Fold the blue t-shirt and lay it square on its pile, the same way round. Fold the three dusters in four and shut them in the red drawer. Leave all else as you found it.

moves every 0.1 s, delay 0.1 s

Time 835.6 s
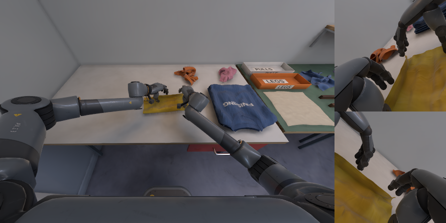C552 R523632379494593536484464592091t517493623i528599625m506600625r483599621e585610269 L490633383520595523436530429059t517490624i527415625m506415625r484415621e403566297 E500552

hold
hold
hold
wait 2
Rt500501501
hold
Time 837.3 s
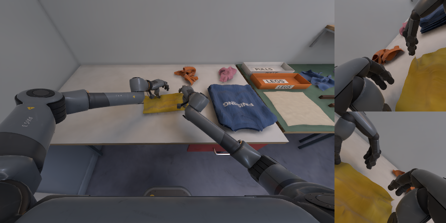C552 R523632379494593536484464592090t517494624i528599625m506600625r483599621e585610269 L490634394522595524436533430060t517491624i527415625m506415625r484415621e410564302 E500552

L483499503500496500500
L479500499500495500500
L478500498500495500500
L478499497500496500500
L480499497500496500500
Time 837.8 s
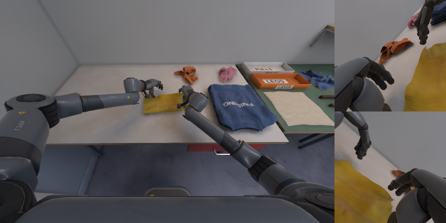C552 R524632379494593536484464592090t517493624i528599625m506600625r483599621e586610269 L480633394521594526442533426060t517491624i527415625m506415625r484415621e406565298 E500552

L482501496500497500500
L482500498500497500500
L483500499500497500500
L485500501
Rt500500499 L486501502
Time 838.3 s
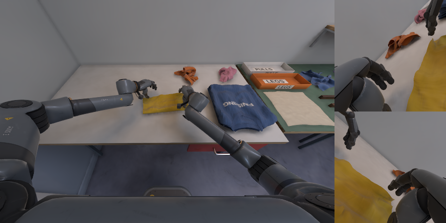C552 R524632379494593536484464592090t517493624i528599625m506600625r483599621e586610269 L471633393519594527446533422060t517491624i527415625m506415625r484415621e399566294 E500552

L486500503
L487499502
L488500502
L491500502
Rt500500501
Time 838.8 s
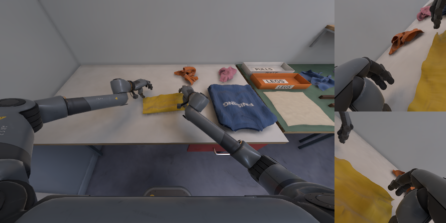C552 R524632379494593536484464592090t517493623i528599625m506600625r483599621e586610269 L463633394519594527446533422060t517491624i527415625m506415625r484415621e397563292 E500552

hold
hold
Rt501501500
hold
R500497500499500500500 L501498499500501501500
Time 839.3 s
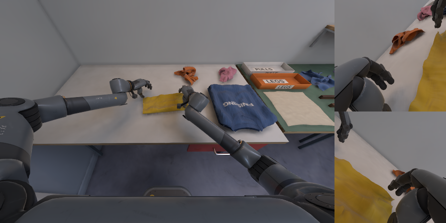C552 R524632379494593536484464592090t517494624i528599625m506600625r483599621e585610269 L463633395519594527446533422060t517491624i527415625m506415625r484415621e397563293 E500552

R501487500498499500500 L505490497498505502500
R501477499498498500500 L509482494496507503500
R502474497497497499500t499499500 L510479493496508504500
R503475495497498499500t499503500i500497500m500497500r500498500 L510483492495509504500t500496500i500502500m500504500r500503500
R505477493t499510500i499491500m500491500r501492500 L511488491496510504500t500495500i500504500m500505500r500505500
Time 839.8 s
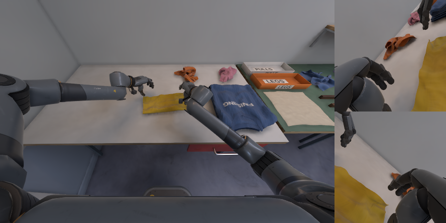C552 R524623378494595532481468593090t517493624i528599625m506600625r483599621e588607272 L466626392517596520437527427059t517491624i527415625m506415625r484415621e400548297 E500552

R508479491500501500500t500512500i499489500m500488500r501489500 L513491491497511504500t500495500m500505500e527463511
R512480487500502500500t500510500i499489500m500488500r501489500 L516494489497513504500t500499500i500500499m500501500r500503500e526472509
R515480483501502500500t500511500i499489500m500488500r501489500 L517493488497513504500t501492499i500504499m500503499
R519481480501502500500t500511500i499489500m500488500r501489500 L519495487497513504500t500499500i500502500m500501500
R522483478t500510500i500495500m500495500r501490500 L520495487497513504500t500494499i500505500m500503499
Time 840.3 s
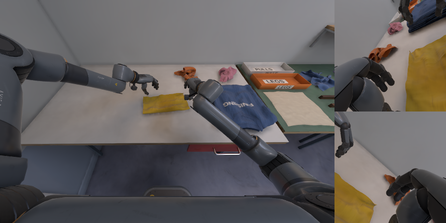C552 R530612371494595532483467593055t517510624i527582625m506582625r484583621e593605270 L474622386513598511421517442046t517483623i527420624m506421624r485421621e414529303 E500552

R524484478501502500500t500502500i500495500m500495500r500495500 L521496488498513504500t500502500i500500501m500499500e519492505
R525486478t500502500r500497500e521494478 L520497488498513504500m500499500e515497504
R524489478501502500500t500502499m500498499e520492477 L519498489497513504500i500499500e515499505
R525490479t501513498i499492499m500496499e518493475 L517498491497512503500e515501505
R526492480501502500500t500502500i500498500m500499500e515495472 L516500492498510503500e511504505
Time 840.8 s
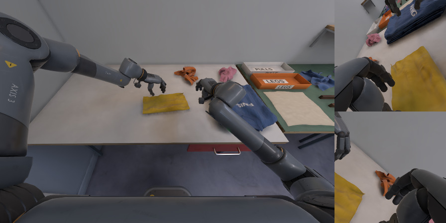C552 R543605359495594534486466593041t517518623i526575625m506575624r485575621e604602258 L484620380507600504408508462047t517485623i526421625m506421624r485421621e424525306 E500552

R526493481502503500500i500501500e513495470 L515501493499509502500e507506504
R528494481503503500500 L514502494500508502500e506507504
R530495481503503500500t500497500i500502500m500501500 L513504494500507502500e506508504
R531496481503503500500 L513505494499507502500e505510504
R533497480502503500500t500499500 L513506495499508502500e506511504
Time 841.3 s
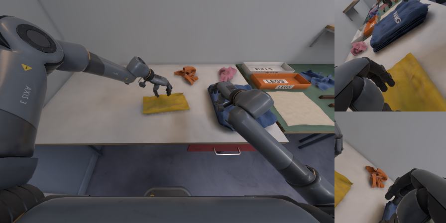C552 R559601349496592539491461592040t517519624i526575625m506575624r485575621e611599241 L491621376503600501403503477047t517485623i526421625m506421624r485421621e429528308 E500552

R534498480502503500500 L512507496500508502500e508512505
R532498483503503500500 L510507496500507501500
R519499490 L506504497
R506500497
L500500501500500500500
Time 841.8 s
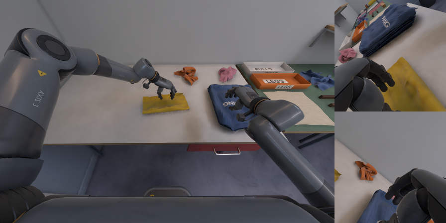C552 R573600342497590543495457590041t517518624i526575625m506575624r485575621e612596222 L496624374500600500401500488047t517485623i526421625m506421624r485421621e432533310 E500552

hold
hold
L499512500e497513502
L498524500e495524503
L497526500e493527502
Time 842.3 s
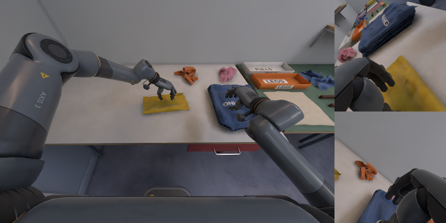C552 R573600342497591542495458590040t517518624i526575625m506575624r485575621e612596222 L496628374500600500401500488047t517485623i526421625m506421624r485421621e432535310 E500552

L498520501
L499514500
L500509499
L500505500
L500504500
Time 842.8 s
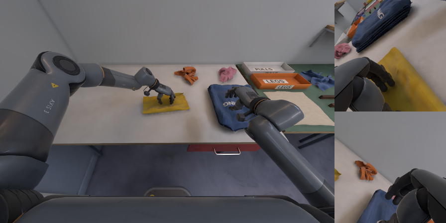C552 R573600342498591542495458590040t517518624i526575625m506575624r485575621e612596222 L495637374500600500401500488047t517485623i526421625m506421624r485421621e430544311 E500552

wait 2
Lt500501500
hold
Lt500499500i500502500m500502500r500502500
Lt500493500i500503500r501506500
Lt501486498i499507499m500503499
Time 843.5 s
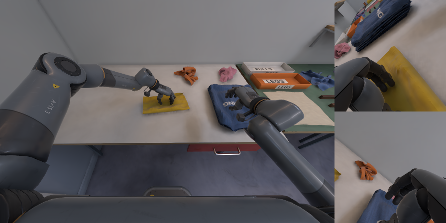C552 R573600342498591542495458590040t517518624i526575625m506575624r485575621e612596222 L495637374500600500401500488044t517483623i526423625m506422624r485423621e431545311 E500552

Lt501482497i499509498m500505499r500505500
Lt501487498i499508499m500505500r500504500
Lt500496500m500504500r500504500
Lt500501501i500501501r500504500
Lt499504501i500499500m500501500r500501500
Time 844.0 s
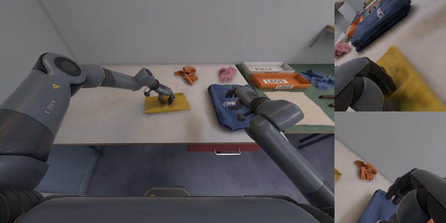C552 R573600342498591542495458590040t517518624i526575625m506575624r485575621e612596222 L495637374500600500401500488021t518468621i525433623m506428624r485430621e431545311 E500552

Lt499508502i500496501m500499501r500498500
Lt499510502i500495501r500496500
hold
Lt500506500
Lt500505500
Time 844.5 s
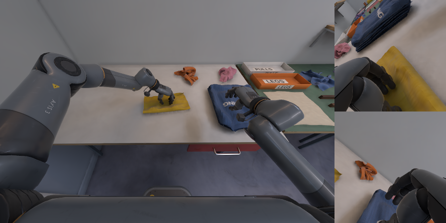C552 R573600342498591542495458590040t517518624i526575625m506575624r485575621e612596222 L496637374500600500401500488034t517478623i526428625m506427625r485427621e431545311 E500552

hold
Lt500501500r500502500
Lt500493499i500503499m500502499r501506500
Lt501487498i499507499m500504499
Lt501481496i499510498m500505499
Lt502481495i499511498m500506499r500502500
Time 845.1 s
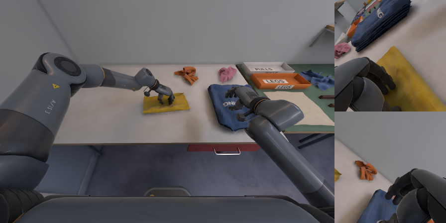C552 R573600342498591542495458590040t517518624i526575625m506575624r485575621e612596222 L495637374500600500401500488027t517474623i526431624m506429624r486432621e431545311 E500552

Lt501486496i499509498m500506499r500503500
Lt500494499m500505499r500504500
Lt500501501i500501500m500503500r500505500
Lt499505503i500500501r500504500
Lt499507503i500499501m500500501r500504500
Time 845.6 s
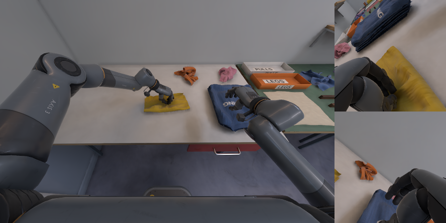C552 R573600342498591542495458590040t517518624i526575625m506575624r485575621e612596222 L495637374500600500401500488001t518457619i525441622m506437623r486437621e431545311 E500552

Lt499506502i500498501m500500501r500503500
Lt500504502r500503500
Lt500504501
Lt500503501i500499501
hold
Lt500502501
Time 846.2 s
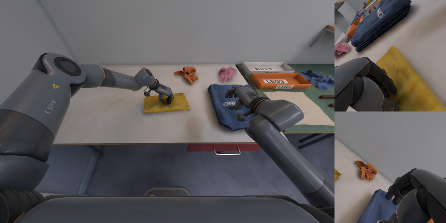C552 R573600342498591542495458590040t517518624i526575625m506575624r485575621e612596222 L495637374500600500401500488011t517466623i525439624m506437624r486442621e431545311 E500552

hold
Lt500502500i500499500r500499500
Lt500505500i500496500m500497500r499494500
Lt500508500i501492500m500494500r499491500
Lt500508501i501492501m500493501r499491500
Lt500507501r499493500
Li500498500
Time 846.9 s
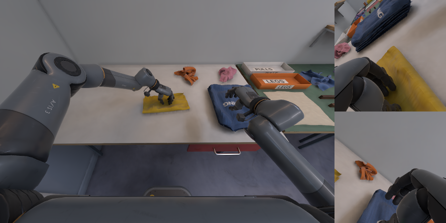C552 R573600342498591542495458590040t517518624i526575625m506575624r485575621e612596222 L496637374500600500401500488027t517475624i526431625m506431625r486432621e431545311 E500552

Lt499504500
Lt499503500
Lt499507500i500496500m500496500r500496500
Lt500507500
Lt500507500
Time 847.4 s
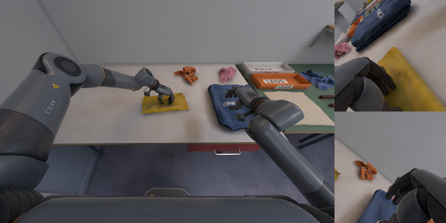C552 R573600342498591542495458590040t517518624i526575625m506575624r485575621e612596222 L495637374500600500401500488037t516481624i526427625m506427625r485427621e431545311 E500552

hold
Lt500506500i500496500m500496500r500496500
hold
hold
Lt501501500
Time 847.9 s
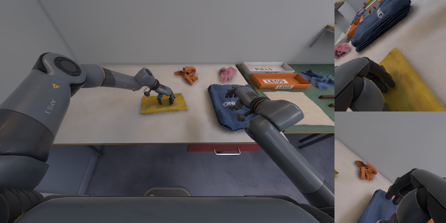C552 R573600342498591542495458590040t517518624i526575625m506575624r485575621e612596222 L495637374500600500401500488047t516487624i526423625m506423625r485423621e431545311 E500552

Lt501502499i500498500m500498500r500498500
hold
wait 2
Lt500498501m500499500
Lt500497501
Lm500498500
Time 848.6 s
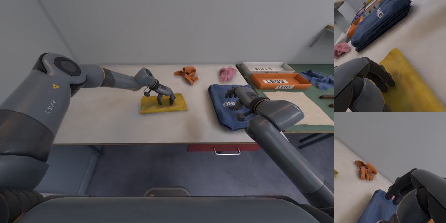C552 R573600342498591542495458590040t517518624i526575625m506575624r485575621e612596222 L495637374500600500401500488050t517488623i526421625m506421625r485421621e431545311 E500552

Lm500499500
Lt499498500
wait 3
L500489500
L501477499
L501475499
L502480498500499500500t500497500i500503500m500503500r500503500
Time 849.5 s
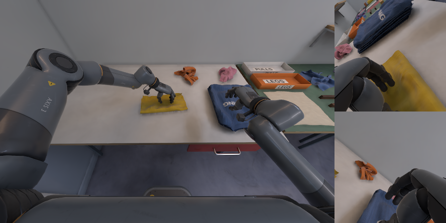C552 R573600342498591542495458590040t517518624i526575625m506575624r485575621e612596222 L496633374500600500401500488048t516485624i526421625m506420625r485421621e430541310 E500552

L505486497500493500500t500495500i500505500m500505500r500505500
L510491496500487500500m500505500r500505500
L516493494499484500500t501500500i500501500m500502500r500504500
L521494492499484500500t501492499i500505499m500503499
L525495491500484500500t500499500i500502500m500502500
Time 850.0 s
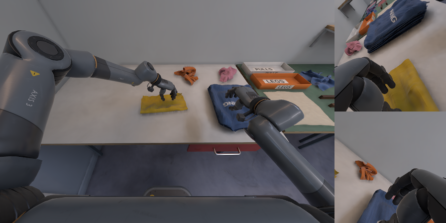C552 R573600342498591542495458590040t517518624i526575625m506575624r485575621e613596222 L501625372500600500405500469039t517481624i526426625m506426625r485427621e431531309 E500552

L525496491500484500500t500494499i500504500m500502500
L523498491500484500500t501486497i499508499m500505499
L520499492500484500500t500501500i500499500m500501500
L516499493500485500500
L514500494500486500500m500498501
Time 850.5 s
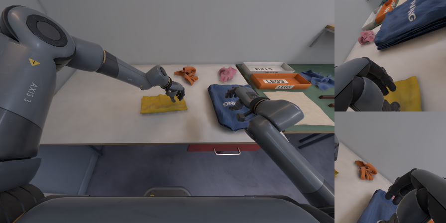C552 R573600342498591542495458590040t517518624i526575625m506575624r485575621e612596222 L512624368500600500417500444022t517470622i525433624m506430624r485428621e438524308 E500552

L512502494500487500500
L511502494500487500500
L511503495500486500500
L510503495500486500500
L509504495500487500500
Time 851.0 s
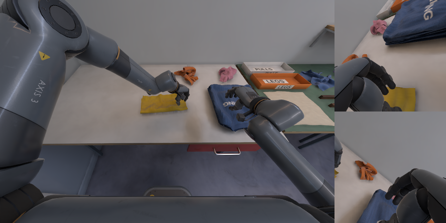C552 R573600342498591542495458590040t517518624i526575625m506575624r485575621e612596222 L519624366500600500434500424033t517478623i526428624m506428625r485428621e450517306 E500552

L508505495500487500500
L507507496500486500500
L505507497500487501500
L502504497500492501500
L501501499
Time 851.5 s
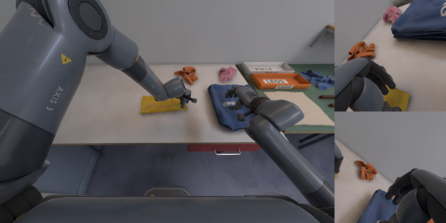C552 R573600342498591542495458590040t517518624i526575625m506575624r485575621e612596222 L523627364500600500456500410033t517478623i526428624m506428625r485428621e464514303 E500552

hold
hold
L497509502500498500500t500499500i500502500m500501499r500501500e492510507
L495518504501495500500t500497500e487519512
L494519504501494499500t500499500i500501500m500501500r500501500e487521512
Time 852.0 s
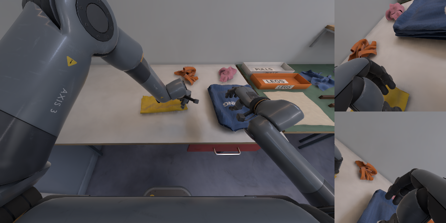C552 R573600342498591542495458590040t517518624i526575625m506575624r485575621e612596222 L523630364500600500460500408032t517478623i526429624m506429624r485428621e463518305 E500552

L495515503501494499500t500496500i500502500m500501500e489517509
L497511501t500501500i500500501e491514507
L500508500501499500500e493511505
L500506500i500499500m500500501e494509504
L500504500e495506503
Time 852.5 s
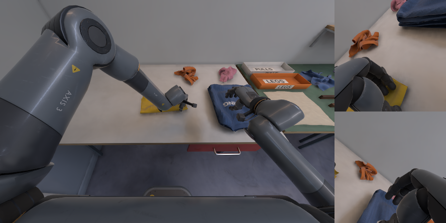C552 R573600342498591542495458590040t517518624i526575625m506575624r485575621e612596222 L521636365501600502466502406030t517476623i526430625m506430624r485429621e459524308 E500552

Le497504502
Lm500499500
Lt500500501
hold
Lt500498500i500501500m500501500r500502500
Lt500495499i500503499m500502499r501507500
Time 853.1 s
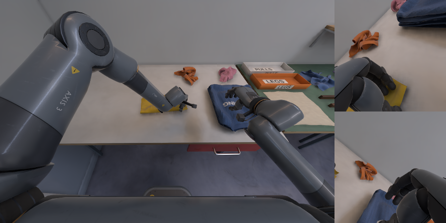C552 R573600342498591542495458590040t517518624i526575625m506575624r485575621e612596222 L521637366501600502466503406030t517477624i526430625m506430625r485429621e457526309 E500552

L500503501t501488497i499507499m500504499e496505502
Lt502479494i499512497m500506498e494505502
Lt503473490i499515495m500508497r500502500
Lt502482493i499511496m500507498r500502500e496504502
Lt500495499i500504500m500504500r500503500
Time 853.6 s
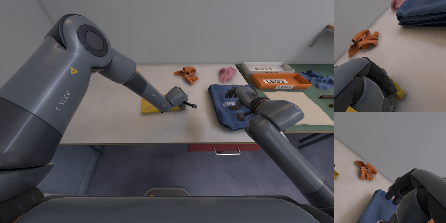C552 R573600342498591542495458590040t517518624i526575625m506575624r485575621e612596222 L521637365501600502466502406000t518456618i525441622m506438622r486436621e456527309 E500552

Lt500501501i500502500m500500501r500503500
Lt500503503i500501501m500499502r500504500
Lt500504502r500502500
R500500500 Lt500507502i500498501m500498501r500499500e497503501
L499501500t499510503i500495502m500498501r500497500
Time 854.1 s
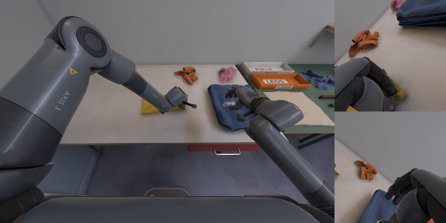C552 R573600342498591542495458590040t517518624i526575625m506575624r485575621e612596222 L521637366501600502466503406002t518459621i525442623m506440623r486440621e455528309 E500552

L499501501i500494503m500497502e494505502
Lt499505502i500494502e495505502
Li500495502
hold
Lt500497500i500501500m500503500r500504500
Lt500494500i499506500m500505500r501506500e498504501
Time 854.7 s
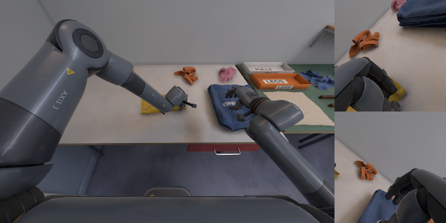C552 R573600342498591542495458590040t517518624i526575625m506575624r485575621e612596222 L521637366501600503466503406014t517469624i525438625m506437625r486438621e453529310 E500552

Lm500506500r501506500
Lt500495500i499506500m500506500r501506499
Lt500495500i499507500m500506500r501506499
Lt500495500i499507500m500506500r500506500
Lt500494499i499508498m500506499r500505500
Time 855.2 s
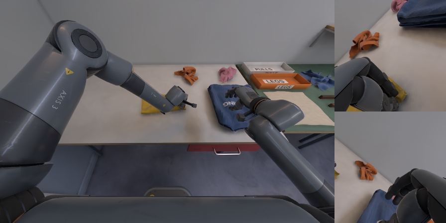C552 R573600342498591542495458590040t517518624i526575625m506575624r485575621e612596222 L521637366501600503466503406000t517462624i524446626m506446625r487448621e452530310 E500552

Lt500493499i500504499m500506499r500504500
Lt502483494i499511496m500505497
Lt504469486i498520492m500510495
Lt506458477i498527487m500513492e498504501
Lt507459478m500513493
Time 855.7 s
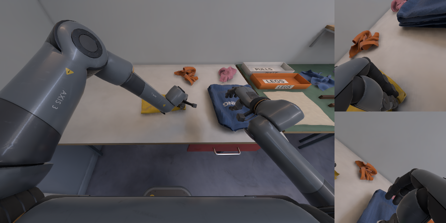C552 R573600342498591542495458590040t517518624i526575625m506575624r485575621e612596222 L521637366501600503466503406000t516460624i524448625m506448625r487452621e452529310 E500552

L499503500e496506502
Lt508462479e496506502
hold
hold
Li499516491
